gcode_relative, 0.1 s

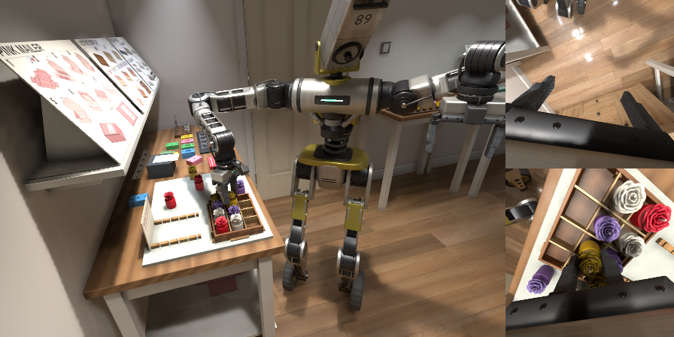R 393 -283 87, 0 0 -100, 99 -15 0, 36. L 330 332 303, 0 0 -100, 0 100 0, 110. Base. Camera 1065 116 597, -81 -37 -46, -38 92 -7

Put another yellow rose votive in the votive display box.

T1 G91 G1 X0.3 Y0.2 Z-7.1 A0.0 B0.0 C0.0 S34.1
